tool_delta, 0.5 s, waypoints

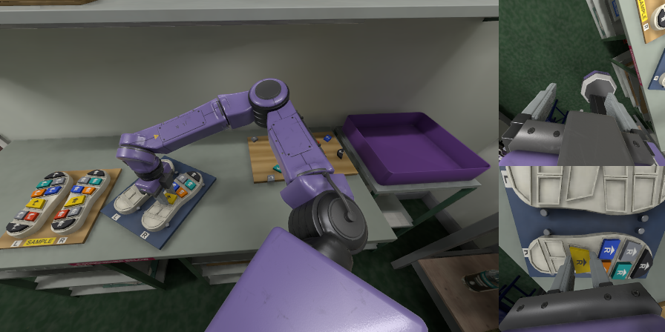R -270 513 325, 0 100 0, 26 0 96, 30. L -546 286 -93, 0 100 0, 59 0 81, 94. Base. Head -54 48. Camera 1417, 0 75 67, 100 0 0

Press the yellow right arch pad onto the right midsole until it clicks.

R501501522500500501470 L500500500 B500500500
